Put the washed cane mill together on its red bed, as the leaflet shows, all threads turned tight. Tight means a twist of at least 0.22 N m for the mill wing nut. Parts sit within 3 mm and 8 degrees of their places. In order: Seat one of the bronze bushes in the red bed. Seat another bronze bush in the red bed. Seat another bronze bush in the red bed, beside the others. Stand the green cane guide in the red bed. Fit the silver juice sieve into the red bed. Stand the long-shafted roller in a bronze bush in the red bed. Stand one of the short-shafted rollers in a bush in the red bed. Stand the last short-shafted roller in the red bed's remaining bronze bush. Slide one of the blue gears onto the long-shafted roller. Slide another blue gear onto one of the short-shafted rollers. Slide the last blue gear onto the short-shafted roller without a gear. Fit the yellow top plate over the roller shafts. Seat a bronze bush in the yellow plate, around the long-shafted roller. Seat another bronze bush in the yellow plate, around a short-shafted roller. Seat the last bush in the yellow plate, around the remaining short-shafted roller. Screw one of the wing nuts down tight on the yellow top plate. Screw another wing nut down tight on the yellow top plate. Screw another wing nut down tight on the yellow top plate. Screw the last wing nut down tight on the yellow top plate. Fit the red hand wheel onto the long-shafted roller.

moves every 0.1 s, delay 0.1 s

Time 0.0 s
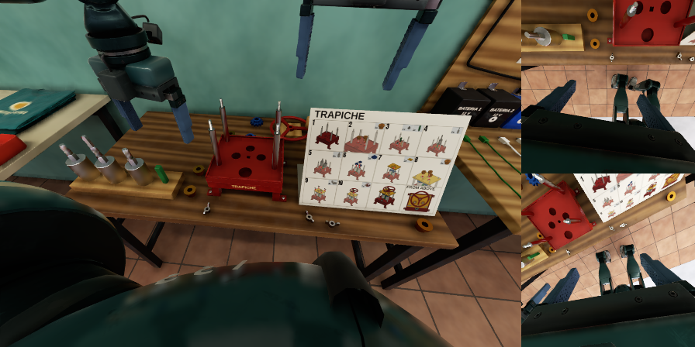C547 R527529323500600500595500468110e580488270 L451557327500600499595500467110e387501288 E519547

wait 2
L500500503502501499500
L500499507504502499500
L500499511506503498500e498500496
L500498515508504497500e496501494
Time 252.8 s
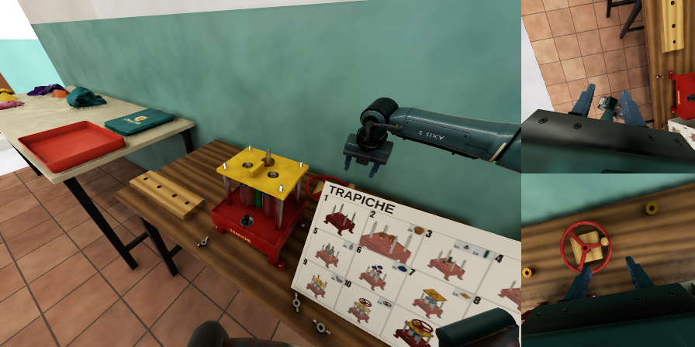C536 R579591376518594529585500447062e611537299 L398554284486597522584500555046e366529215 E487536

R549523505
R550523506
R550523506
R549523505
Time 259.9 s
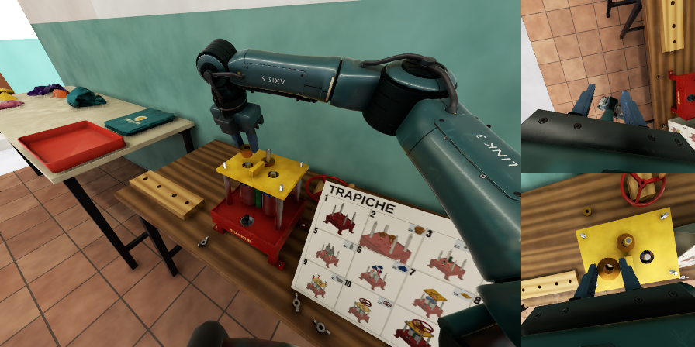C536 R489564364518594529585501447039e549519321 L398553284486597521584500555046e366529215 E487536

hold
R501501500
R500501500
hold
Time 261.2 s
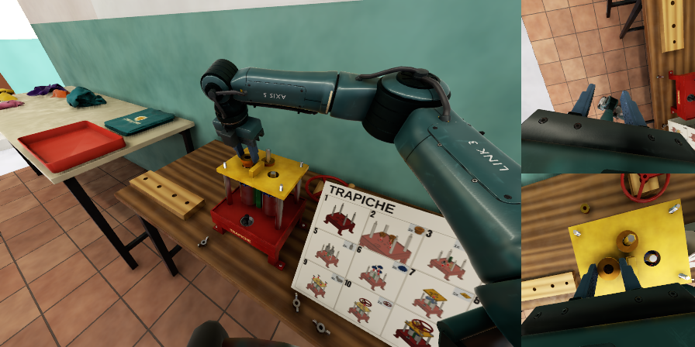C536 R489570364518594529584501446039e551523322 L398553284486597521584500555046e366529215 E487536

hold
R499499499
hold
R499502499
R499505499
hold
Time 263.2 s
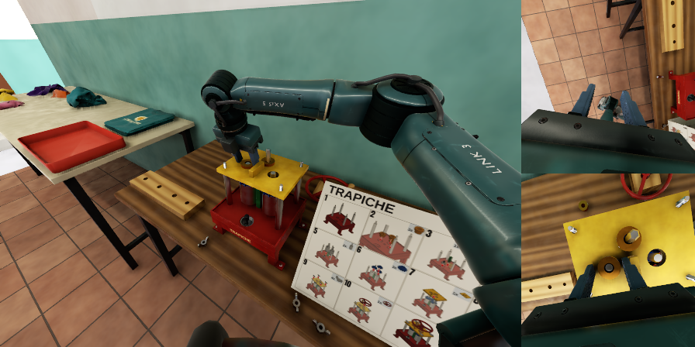C536 R489574364518594529584501446049e550525323 L398553284486597522584500555046e366529215 E487536

R505469498500499500500
R510464494500498500500
R521468488499497500500
R532479483498495500500
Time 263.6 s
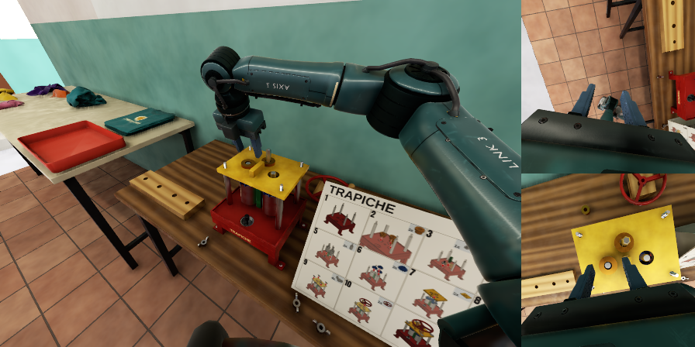C536 R491563363517594529585501448050e552519321 L398553284486597521584500555046e366529215 E487536

R541489479498493500500
R545495476498493500500
R547497474497493500500
R548497473497492500500
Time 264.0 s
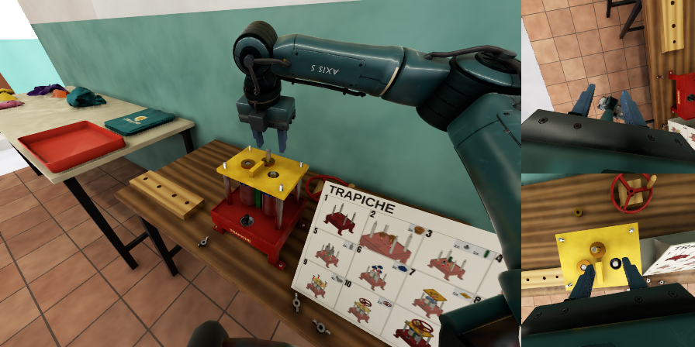C536 R507557354514595529590500456050e571517318 L398553284486597521584500555046e366529215 E487536

R548497473498492501500
R548497473498492501500
R548496473497492500500
R548496474497492500500e546509467
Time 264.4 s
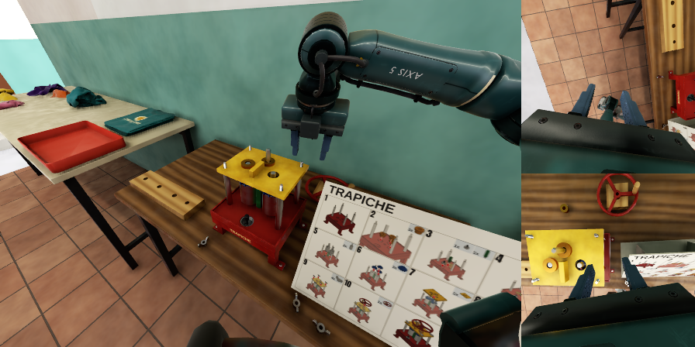C536 R528555343510595528594500467050e594520310 L398553284486597521584500555046e366529215 E487536

R548497474498492500500
R547497474498492501500
R544497475498492501500
R540497478498493500500
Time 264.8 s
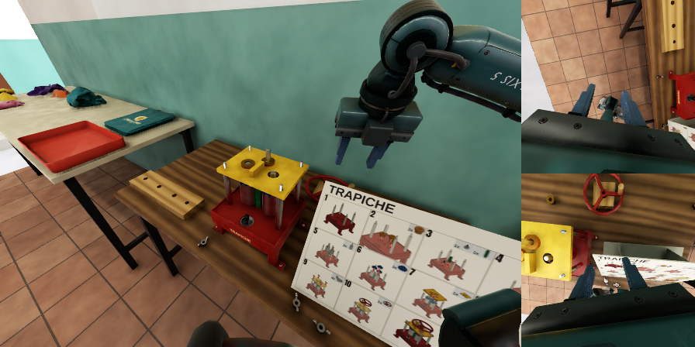C536 R549554332506596527598500479050e613526294 L398553284486597521584500555046e366529215 E487536

R531498483499495500500
R522499488499496500500
R514499493
R509499496
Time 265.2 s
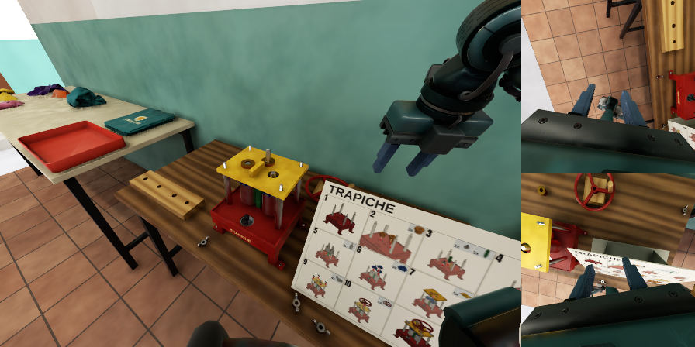C536 R562553325503596526599501487050e622532281 L398553284486597521584500555046e366529215 E487536

R504500498
R501500499500499500500
hold
hold
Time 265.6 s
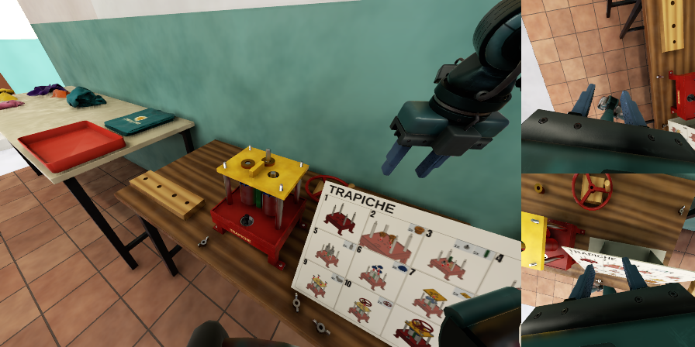C536 R565552323503597526599500488050e624533279 L398553284486597521584500555046e366529215 E487536

hold
B502501494
B505504484
B509507472
B512509461
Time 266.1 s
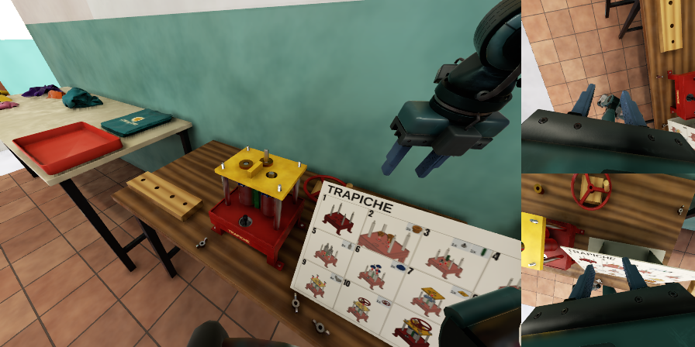C536 R565552323503597526599500488050e623533279 L398553284486597522584500555046e366529215 E487536

B516511451
B519513443
B521514436
B523515430
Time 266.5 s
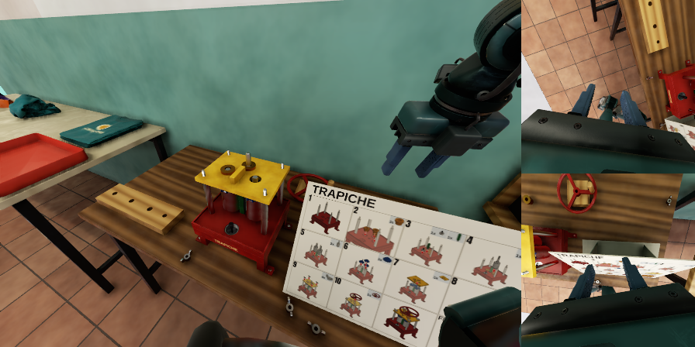C536 R565552323503597526599500488050e624533279 L398553284486597521584500555046e366529215 E487536

R501500500 B524516425
B525517422
B526517420
B526517422
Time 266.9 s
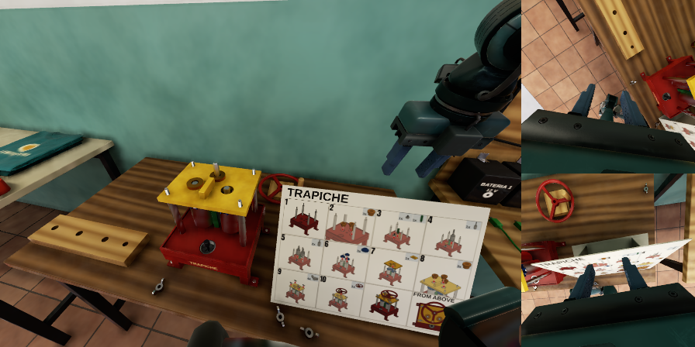C536 R565552323503597526599500488050e624533279 L398553284486597521584500555046e366529215 E487536

B525516424
B523515429
B521514434
B519513442
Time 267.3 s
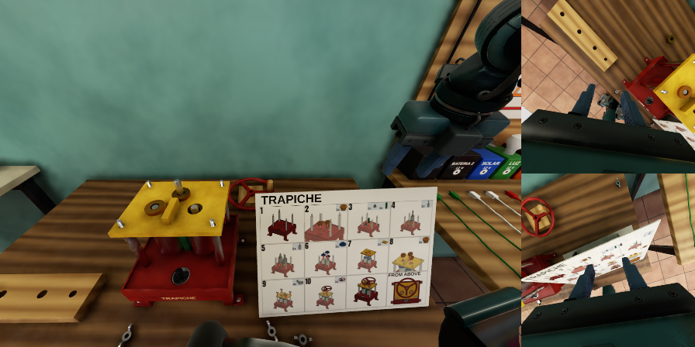C536 R565552323503597526599500488050e624533279 L398553284486597521584500555046e366529215 E487536

B516511451
B512509461
B509507471
B505504482
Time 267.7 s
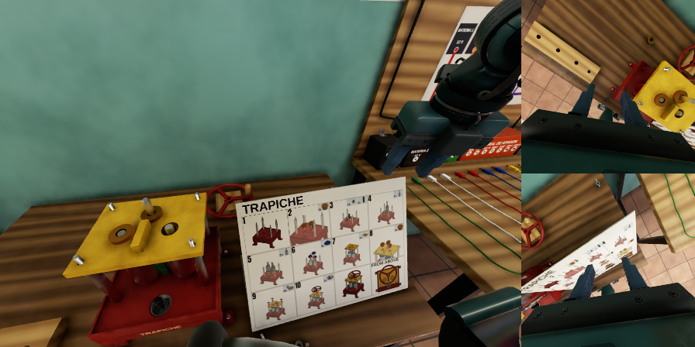C536 R565552323503597526599500488050e624533279 L398553284486597521584500555046e366529215 E487536

hold
hold
hold
hold
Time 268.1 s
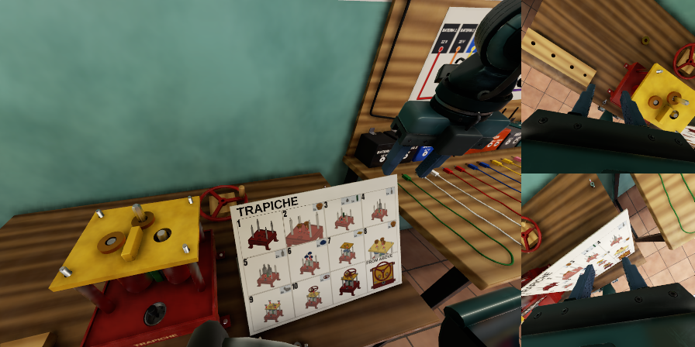C536 R565552323503597526599500488050e624533279 L398553284486597521584500555046e366529215 E487536

hold
hold
E503500
E521504
E551509
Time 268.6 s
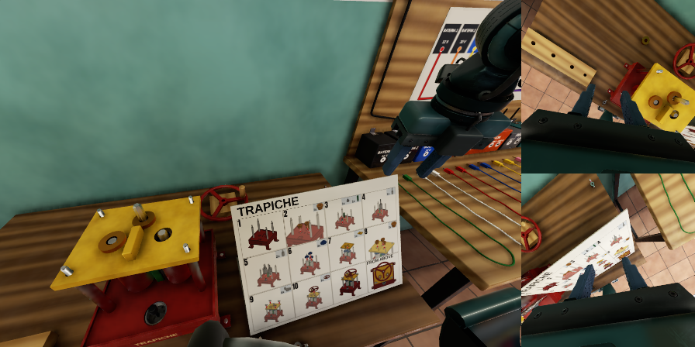C536 R566552323503597526599500488050e624533278 L398553285486597522584500554046e366529216 E487536

E585515
E611520
E621522
E613520
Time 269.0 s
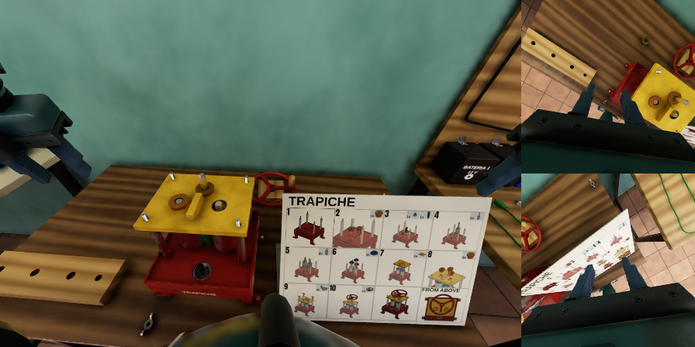C540 R594551294512597523589500454050e633532232 L424552317495597525598500521046e370528264 E508540

E587515
hold
hold
hold
